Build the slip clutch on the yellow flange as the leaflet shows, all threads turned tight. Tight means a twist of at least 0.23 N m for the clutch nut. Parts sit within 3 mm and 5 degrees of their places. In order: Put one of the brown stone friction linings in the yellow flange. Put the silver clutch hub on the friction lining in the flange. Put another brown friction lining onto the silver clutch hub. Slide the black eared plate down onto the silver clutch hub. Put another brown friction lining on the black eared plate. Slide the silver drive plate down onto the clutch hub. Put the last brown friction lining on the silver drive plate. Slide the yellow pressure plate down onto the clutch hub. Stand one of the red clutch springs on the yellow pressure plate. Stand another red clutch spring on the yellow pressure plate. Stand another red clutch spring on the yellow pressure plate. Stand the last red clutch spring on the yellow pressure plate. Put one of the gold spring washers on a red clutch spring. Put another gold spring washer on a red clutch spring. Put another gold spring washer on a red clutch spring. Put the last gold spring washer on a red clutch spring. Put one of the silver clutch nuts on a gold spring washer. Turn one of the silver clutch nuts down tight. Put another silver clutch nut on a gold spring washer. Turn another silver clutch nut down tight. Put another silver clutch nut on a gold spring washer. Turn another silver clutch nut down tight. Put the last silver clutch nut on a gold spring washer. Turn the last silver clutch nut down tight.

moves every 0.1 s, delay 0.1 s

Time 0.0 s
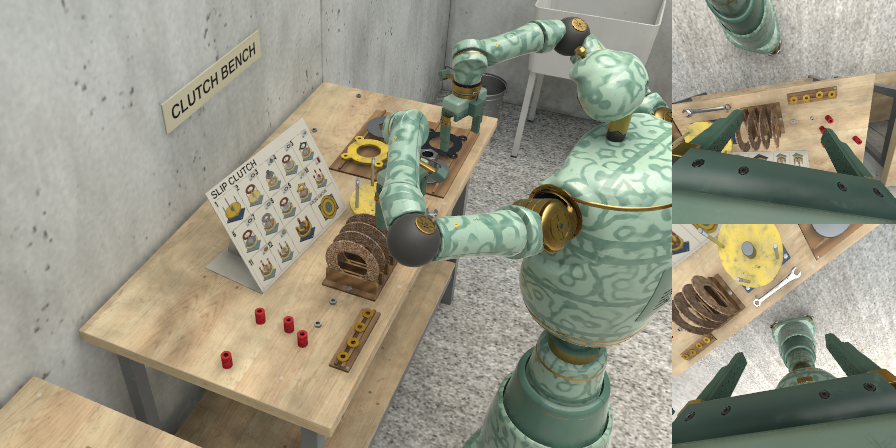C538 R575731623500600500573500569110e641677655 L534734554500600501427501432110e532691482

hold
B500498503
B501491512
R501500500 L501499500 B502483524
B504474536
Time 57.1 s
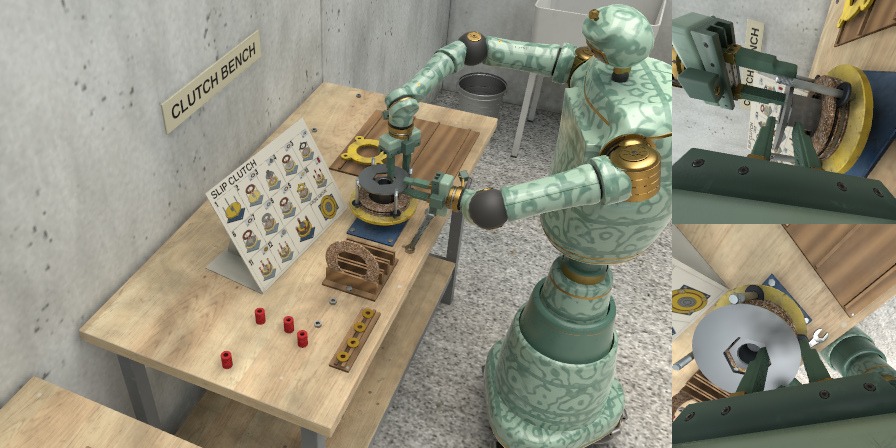C538 R542780657501600499581500558043e593709706 L544778644409500541501600501025e584737563

hold
hold
hold
L501500500500500500500
hold
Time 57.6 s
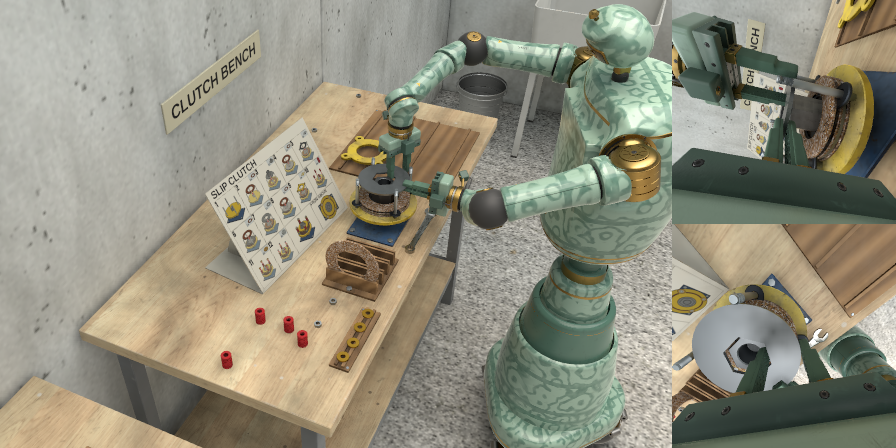C538 R542780657501600499581500558043e593709706 L544778644409500541500600501005e584737563

hold
hold
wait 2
R500499499500500500513
hold
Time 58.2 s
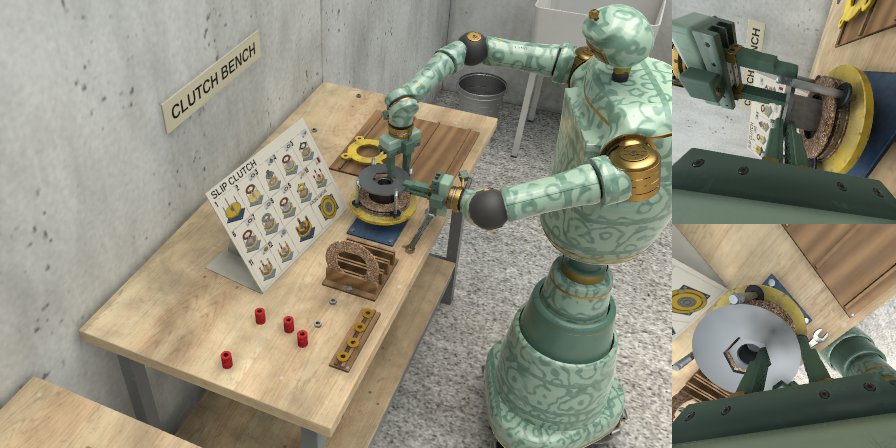C538 R542780656501600499581500558056e593709706 L544779644409501541501600501005e584737563

hold
hold
hold
hold
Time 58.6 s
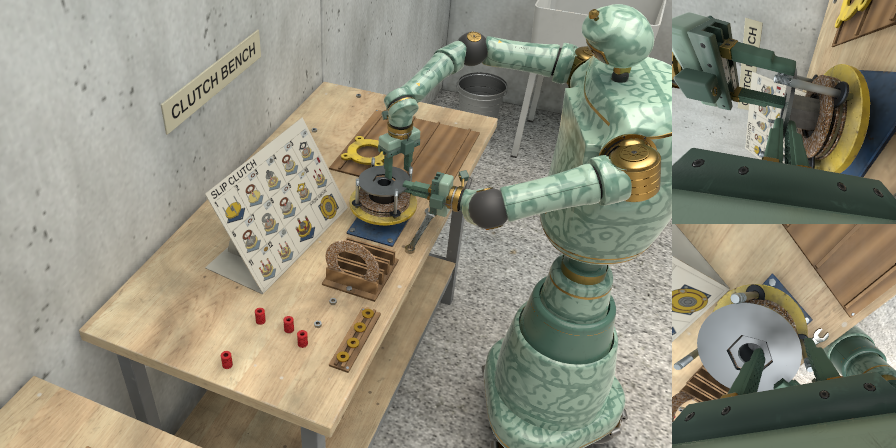C538 R542780656501600499581500558056e593709706 L544779644409502541502600500005e584737563

R501498500
R501493500
R501486501
R501476502 L501499500
R501470505 L501500500
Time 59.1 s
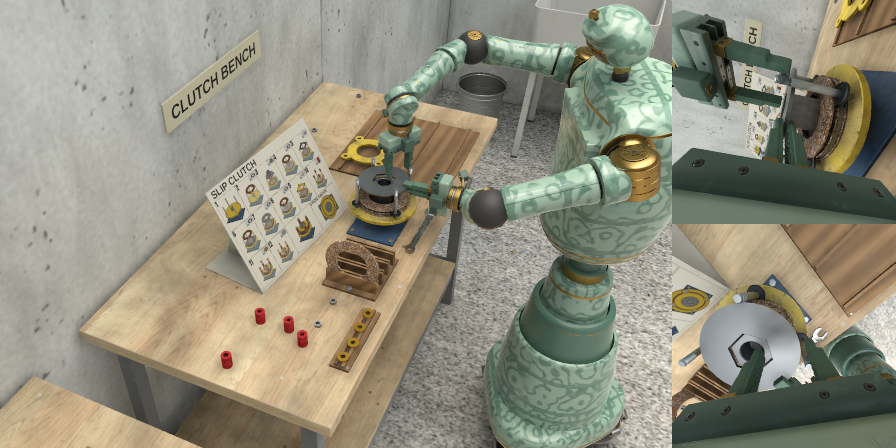C538 R542776657501600499581500558056e593706707 L544779644409501541502600500005e584737563

R500475515 L501502500
R499486527 L501503500
R499495542 L501505500
R498499551 L501507500
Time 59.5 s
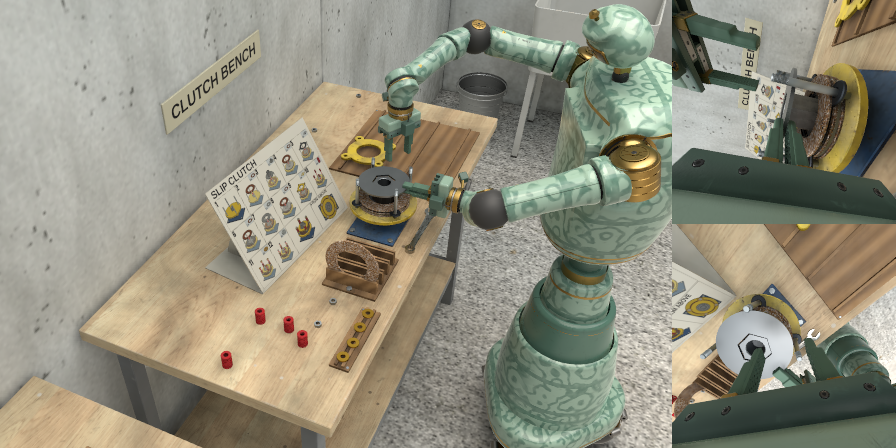C538 R541767665501600499581500558056e596701714 L544780644409501541501600501005e585738563

R498503555500503500500 L500509500
R498507555500506500497 L501512500500500500500
R498512550500511500500 L501511500500500499500
R497517544501515500500 L500508500499500498510
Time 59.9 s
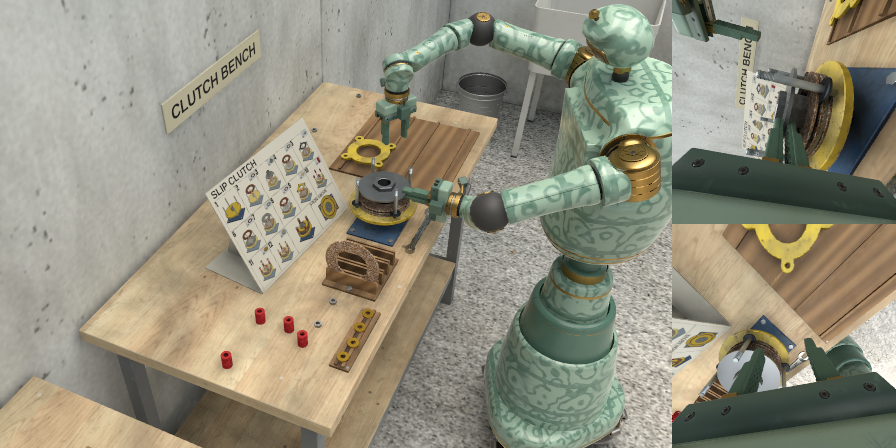C538 R540769688501600498585500553053e602703726 L544786644409503541503600500005e586741564

R498520535501517500500 L500503500500500499505
R498521527501518500500
R498520523500519500500 L501500500
R498520521500519500500 L502499499500500501500
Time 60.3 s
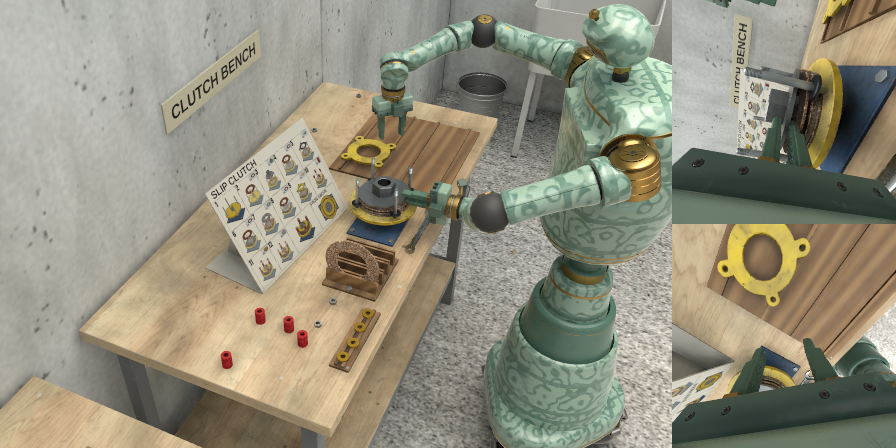C538 R539778702501600499596499530053e604708730 L544787644409505541505600500010e586741564

R499520521501519500500 L506499498
R498520521501519501500 L512499495e500500497
R498521521501519501500 L519498491
R498520521500518500500 L523498489
